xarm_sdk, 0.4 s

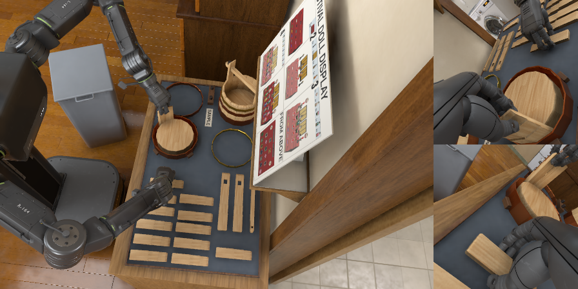R 513 -63 24, 0 0 -100, -4 100 0, 32, tips 13 17 105, 20 61 106, 5 62 105, -8 34 55, -18 32 50. L 479 174 126, 11 3 -99, -74 67 -6, 4, tips 12 -30 105, 20 -46 106, 6 -46 106, -8 -36 47, -18 -35 43. Base. Camera 669 -495 1183, 2 46 -89, 99 8 6
right.set_servo_cartesian([512.9, -63.4, 23.6, -180.0, -0.1, -177.7])
right.set_gripper_position(336)
right.move_thumb(12.9, 16.9, 104.7)
right.move_index(19.9, 61.1, 106.0)
right.move_middle(4.9, 61.6, 105.4)
right.move_ring(-7.9, 34.1, 55.4)
right.move_little(-17.9, 32.3, 49.9)
left.set_servo_cartesian([479.4, 173.6, 125.7, -176.3, 5.3, -131.5])
left.set_gripper_position(38)
left.move_thumb(12.4, -29.9, 104.7)
left.move_index(19.9, -45.7, 105.7)
left.move_middle(6.1, -46.4, 106.0)
left.move_ring(-8.2, -36.3, 46.5)
left.move_little(-18.4, -35.2, 42.7)
base.move(0.0, 0.0, 0.0)

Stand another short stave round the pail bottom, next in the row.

right.set_servo_cartesian([512.7, -63.0, 21.7, -180.0, -0.1, -177.7])
right.set_gripper_position(132)
right.move_thumb(13.4, 26.1, 103.0)
right.move_index(19.5, 54.6, 104.6)
right.move_middle(4.9, 56.2, 104.1)
right.move_ring(-8.0, 34.1, 53.9)
right.move_little(-17.9, 32.8, 48.9)
left.set_servo_cartesian([479.4, 173.4, 124.9, -176.3, 5.4, -131.5])
left.set_gripper_position(122)
left.move_thumb(12.2, -25.1, 104.8)
left.move_index(20.1, -51.3, 105.8)
left.move_middle(6.1, -52.1, 106.2)
left.move_ring(-8.3, -36.0, 46.6)
left.move_little(-18.2, -35.2, 42.7)
base.move(-0.1, 0.0, 0.0)
